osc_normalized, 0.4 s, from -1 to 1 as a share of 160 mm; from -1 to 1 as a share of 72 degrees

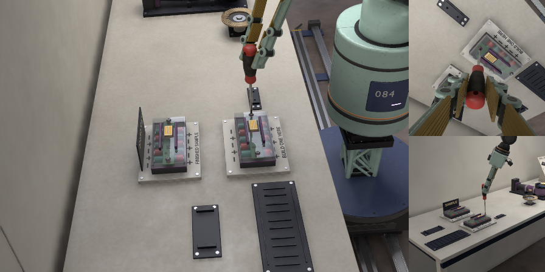R 383 -443 226, 21 -34 -92, 84 54 0, 32. Camera 1418 -556 933, -74 -1 -68, 4 100 -6

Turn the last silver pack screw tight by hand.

[0.008, 0.002, 0.000, 0.000, 0.001, -0.042, 0.66]
